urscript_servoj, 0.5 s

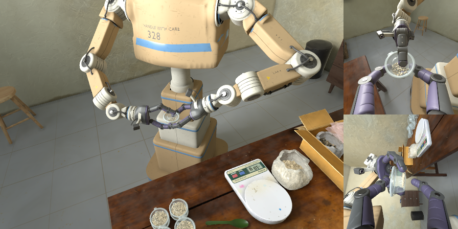R joints 51 12 -80 66 -28 40 -145, 347 111 900, -21 98 -8, 2 -8 -100, 47, tips 0 -32 146, 0 31 147. L joints 34 55 -51 117 -42 3 141, 351 116 901, 19 -84 -51, -98 -22 0, 38, tips 0 27 145, 0 -28 146. Torso joints 497. Camera 897 425 1458, -66 -38 -65, -42 90 -10
servoj([0.8959, 0.2135, -1.3927, 1.1512, -0.4800, 0.7010, -2.5344]) # right
rq_move(161) # right
set_thumb([0.000, -0.032, 0.146]) # right
set_index([0.000, 0.031, 0.147]) # right
servoj([0.5951, 0.9616, -0.8845, 2.0416, -0.7326, 0.0540, 2.4553]) # left
rq_move(178) # left
set_thumb([0.000, 0.027, 0.145]) # left
set_index([0.000, -0.028, 0.146]) # left
set_torso([0.497])

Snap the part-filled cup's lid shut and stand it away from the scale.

servoj([0.9231, 0.3800, -1.3834, 1.2327, -0.5135, 0.7899, -2.5296]) # right
rq_move(162) # right
set_thumb([0.000, -0.031, 0.146]) # right
set_index([0.000, 0.032, 0.146]) # right
servoj([0.4694, 1.0485, -0.8527, 2.1019, -0.5376, -0.0925, 2.5259]) # left
rq_move(208) # left
set_thumb([0.000, 0.018, 0.143]) # left
set_index([0.000, -0.015, 0.143]) # left
